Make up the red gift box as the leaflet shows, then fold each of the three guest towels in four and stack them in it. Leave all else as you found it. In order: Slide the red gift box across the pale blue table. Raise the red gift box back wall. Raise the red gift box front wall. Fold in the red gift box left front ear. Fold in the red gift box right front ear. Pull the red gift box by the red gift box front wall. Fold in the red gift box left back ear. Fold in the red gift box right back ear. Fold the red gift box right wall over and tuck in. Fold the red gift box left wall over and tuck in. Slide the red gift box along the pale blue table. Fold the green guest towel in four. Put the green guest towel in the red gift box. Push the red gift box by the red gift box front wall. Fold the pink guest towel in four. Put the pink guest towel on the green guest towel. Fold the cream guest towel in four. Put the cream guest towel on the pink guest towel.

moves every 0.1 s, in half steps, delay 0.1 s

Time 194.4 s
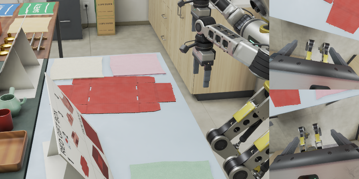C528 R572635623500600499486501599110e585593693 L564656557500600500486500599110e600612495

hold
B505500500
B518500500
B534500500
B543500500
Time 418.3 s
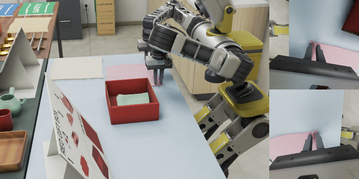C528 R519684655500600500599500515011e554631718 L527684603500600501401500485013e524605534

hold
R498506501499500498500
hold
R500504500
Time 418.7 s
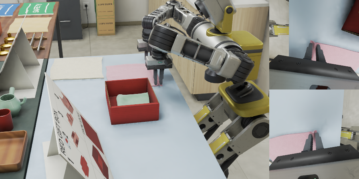C528 R519684655500600499599500515011e554631718 L527684603500600501401500485013e524605534

R500504500500500500503
L499508498
hold
R500504500500500500497 L499506498
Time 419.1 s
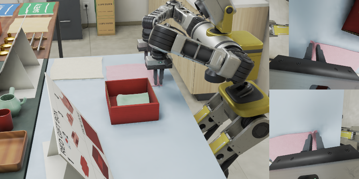C528 R519684655500600500599500515014e554631718 L527684603500600501401500485013e524605534

hold
hold
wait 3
R501506502499500498503
hold
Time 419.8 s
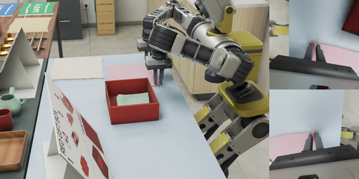C528 R519684655500600499599500515014e555631718 L527684603500600501401500485013e524605534

R498504501 L499508498
R498504501502500499497
hold
L499506498
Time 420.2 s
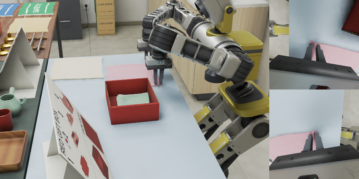C528 R519684655500600500599500515011e554631718 L527684603500600501401500485013e524605534

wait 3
R500506500500502500503
hold
R501504502
R501504502499500498497
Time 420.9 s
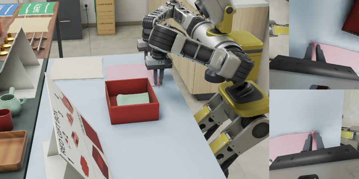C528 R519684655500600499599500514014e555631718 L527684603500600501401500485013e524605534

hold
L499508498
R500506500502500499500
L499506498
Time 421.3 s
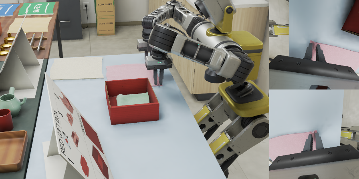C528 R519684655500600499599500514011e555631718 L527684603500600501401500485013e524605534

R500504500500500500497 L499506498497500500496
hold
hold
hold
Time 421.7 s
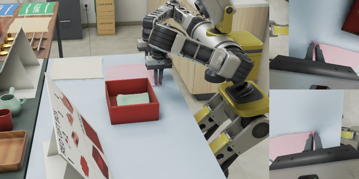C528 R519684655499600499599501514008e555631718 L527684603500600500401500485009e524605535

R498506501500500497497 L499506498500500500497
hold
R498504501500500500500
L497506500
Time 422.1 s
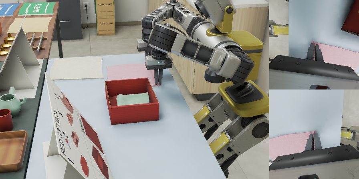C528 R519684655500600499599500515004e554631718 L527684603499600501401499485005e524605535

hold
R497506500500500500490 L497506497499500498490
hold
R498504501 L499506498
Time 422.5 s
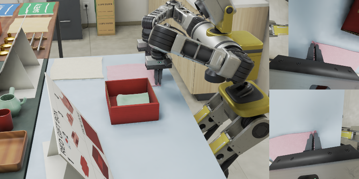C528 R519684655500600499599500515004e554631718 L527684603500600500401500485004e524605534

hold
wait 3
R497494500502500499500 L496496498
R494482499 L493484498498502501500
R489470499 L490470498
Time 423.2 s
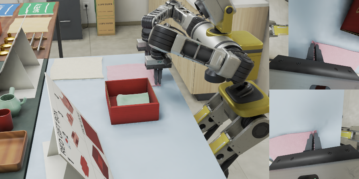C528 R518682655501600500599499515004e553630718 L526683602500600500401500486004e524604534

R485462497 L486462499
R479462497 L479462497
R476464496 L476464496
R473466496 L472468495
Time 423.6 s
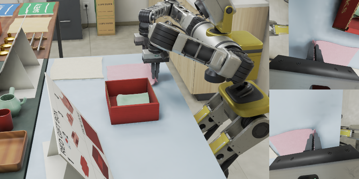C528 R513673654501600500599499515004e550627716 L521673602500600500401500486004e525602532

R468470496 L468470496
R463474497 L465472495
R462478495 L462476495
R461482493 L461482493
